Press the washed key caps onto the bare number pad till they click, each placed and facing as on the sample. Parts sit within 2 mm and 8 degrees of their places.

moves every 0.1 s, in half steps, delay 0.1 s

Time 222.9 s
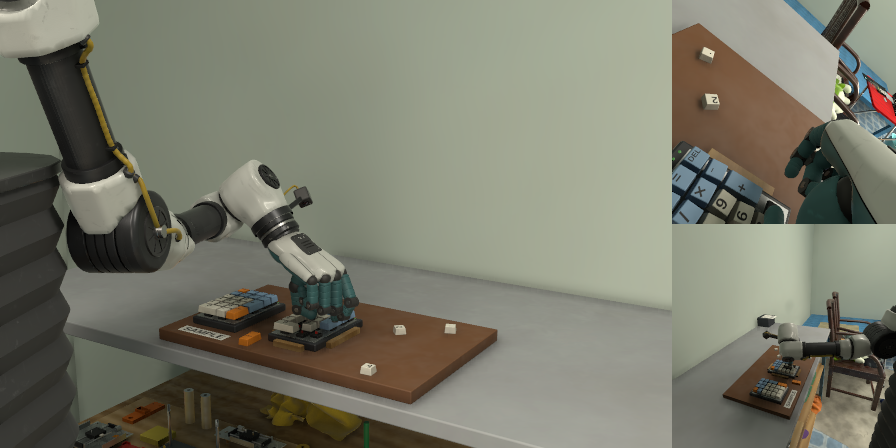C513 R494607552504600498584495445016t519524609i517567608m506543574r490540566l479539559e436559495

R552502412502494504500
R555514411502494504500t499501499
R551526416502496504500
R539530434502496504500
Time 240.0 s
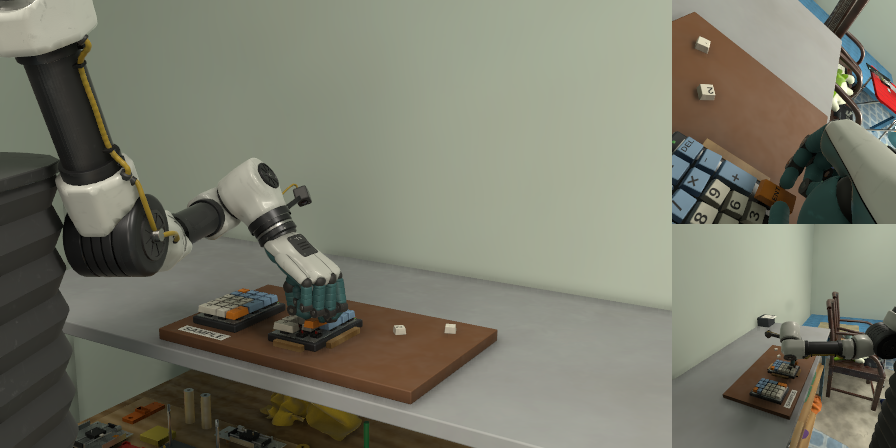C513 R490608554501600500582499443006t517528607i519555608m506543572r491541564l479540558e434559496

R498508499
R497506500
R497504500
R498502499
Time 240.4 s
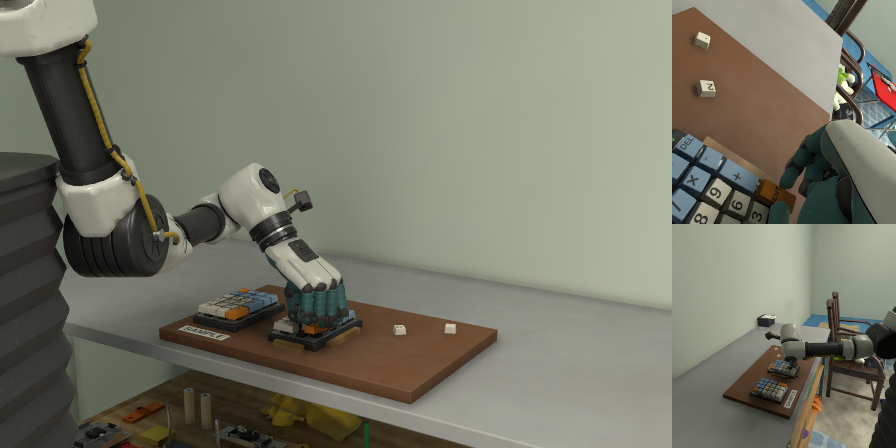C513 R491610554501600500582499443006t517528607i519555608m506543572r491541564l479540558e434559496

hold
Rt500501500
hold
hold
R498498499500508500500
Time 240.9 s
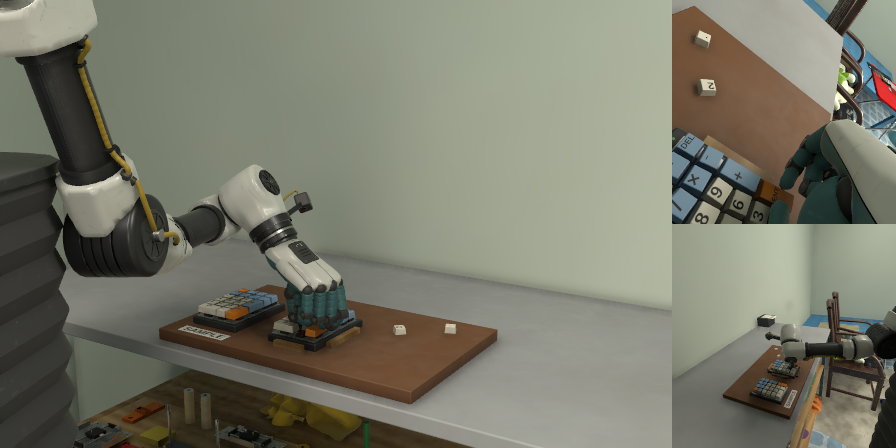C513 R490610554501600500582499443005t517529607i519555607m506543572r491541564l479540558e434559496

R498498499500514500500
hold
hold
hold
